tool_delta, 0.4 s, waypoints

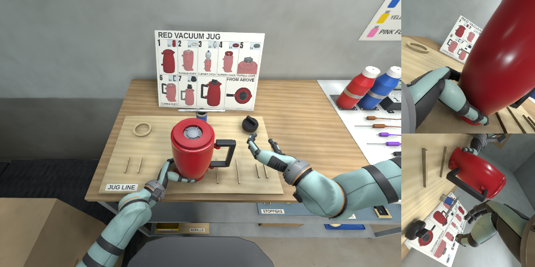R 176 418 300, 8 26 96, -98 -13 12, 36, tips 12 15 104, 17 64 105, 3 64 105. L -36 528 275, 93 24 29, 30 0 -96, 80, tips 12 10 103, 18 -85 106, 3 -79 107. Base. Head 0 48. Camera 1419, 0 79 61, 100 0 0

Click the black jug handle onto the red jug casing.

R443512527522506527499t500499500m500499500 L500500500500500500485t503452497i501530501m500520498 B500500500
